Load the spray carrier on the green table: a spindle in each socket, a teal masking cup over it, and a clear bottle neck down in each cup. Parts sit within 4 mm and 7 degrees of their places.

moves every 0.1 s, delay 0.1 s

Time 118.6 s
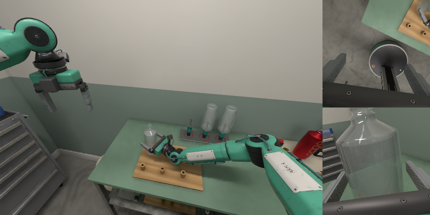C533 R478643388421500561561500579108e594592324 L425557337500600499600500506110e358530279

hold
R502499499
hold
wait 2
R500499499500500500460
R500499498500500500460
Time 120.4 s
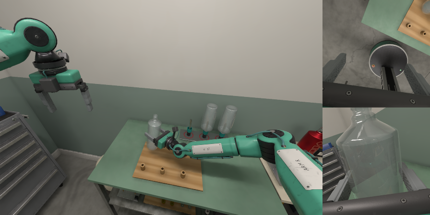C533 R484627390425498567565520573081e602585322 L425557336500600499600500506110e358531279

R521469509482511525500e513503493
R520470508483512525500e510505493
R521471508484512526500e509506493
R523472508485512526500e507506494
R522473509486512527500e505508495
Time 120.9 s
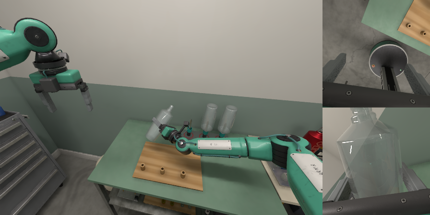C533 R495612395443492582557569546081e610586318 L425557336500600499600500506110e358530279

R523473509487512528500e503510495
R523474509489513528500e501510496
R524474509490514528500
R523475509492514528500
R524476509493514528500
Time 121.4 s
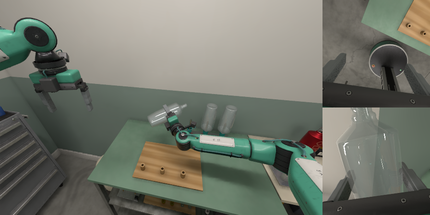C533 R507600400470490595521596517081e611591316 L425557337500600499600500506110e358530279

R525477510495514529500
R525479510497515529500e487512502
R525480511498516529500
R525481511500516528500
R526483512502516528500
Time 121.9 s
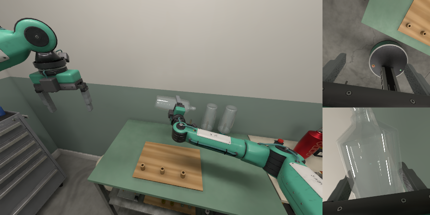C533 R520590407502490599473596510081e607598315 L425557337500600499600500506110e358531279

R527485512504517528500
R527487512505517527500e475510506
R526490513507518527500e473508507
R526492513508518526500
R526496513510518525500
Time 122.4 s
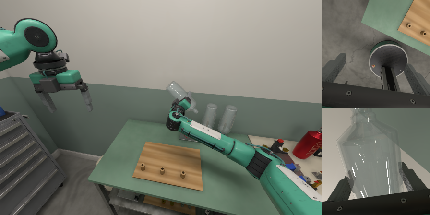C533 R534584414538492592437571532081e595604317 L425557336500600499600500506110e358530279

R526499513512519523500
R524503512513520522500
R523506511514520521500
R522511509516520520500e465498508
R521515509517519518500e466495508
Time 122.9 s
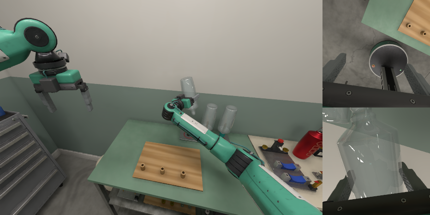C533 R547586421570497571433531567081e579608320 L425557336500600499600500506110e358530279

R520520508515517515500
R519524507512514512500
R513522505508509507500
R508516502504504503500
R503507500
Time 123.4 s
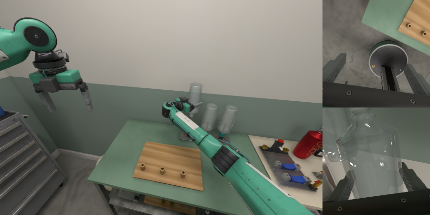C533 R555598425586501551449501586081e565607322 L425557336500600499600500506110e358530279

R502501499
hold
hold
R501502498
R501505498
R501507498
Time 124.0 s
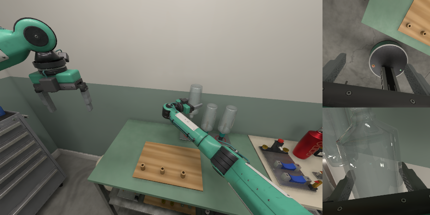C533 R556600425586501551449500586081e565608322 L425557336500600499600500506110e358530279

R501506498
R501508498
R501511498
R501518499
R501524499
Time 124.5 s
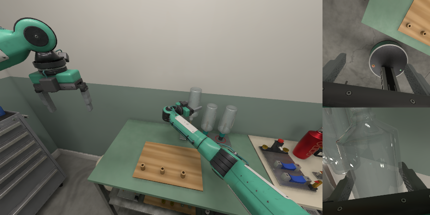C533 R556605425586500551449500586081e564610321 L425557336500600499600500506110e358530279

R501528498
R500528498
R500526498
R501523498
R501519498
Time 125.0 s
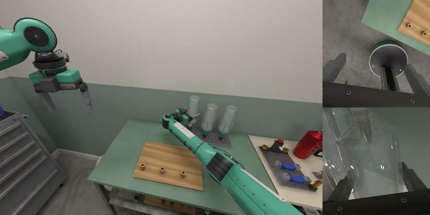C533 R556619425586500551449500586081e560613318 L425557336500600499600500506110e358530279

R501514499
R501511499
R501511498
R501509498
R501507498
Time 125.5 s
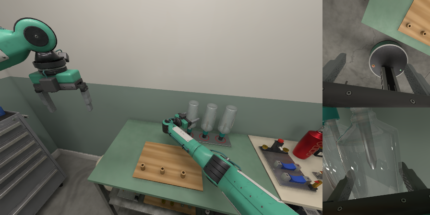C533 R556628425586500551449500586081e557615317 L425557336500600499600500506110e358530279

hold
hold
R501502499499500501500
hold
R501499499500500500500
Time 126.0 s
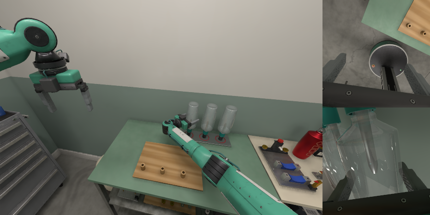C533 R556630425586500551449500586081e556615318 L425557337500600499600500506110e358531279

hold
hold
hold
R501498498500500500500
hold
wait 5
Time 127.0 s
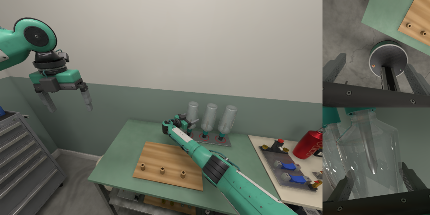C533 R556629425586500551449501586081e557615317 L425557336500600499600500506110e358530279

hold
hold
R501498498500500500514
hold
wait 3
R501500499
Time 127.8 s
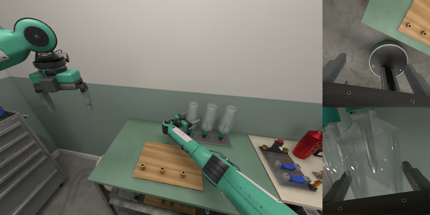C533 R556629425586500551449501586095e557615318 L425557336500600499600500506110e358530279

R499500497
R494500494
R487498490
R479494486
R472489481
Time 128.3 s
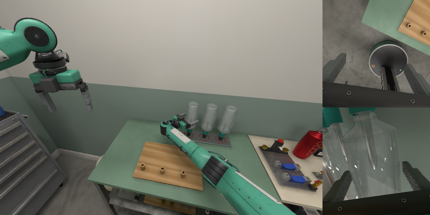C533 R551629423586500551449501586095e556616317 L425557336500600499600500506110e358530279

R466485478501500500500
R463480476
R462477476
R466477478
R471478482
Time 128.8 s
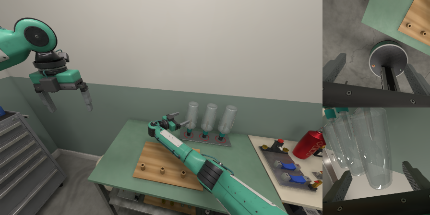C533 R533620412586500551449500586095e551618314 L425557337500600499600500506110e358530279

R479481486
R486486489
R492491493
R497495496
hold
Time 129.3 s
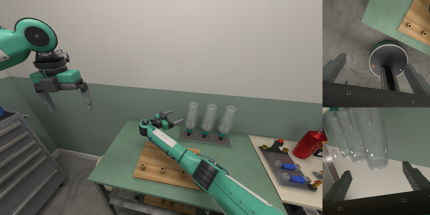C533 R524613406586500551449500586095e546618314 L425557337500600499600500506110e358530279

hold
hold
hold
hold
R501499499
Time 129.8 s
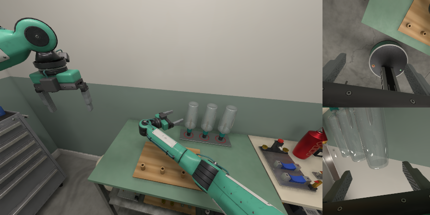C533 R524613406586499551449500586095e546618314 L425557337500600499600500506110e358530279

hold
hold
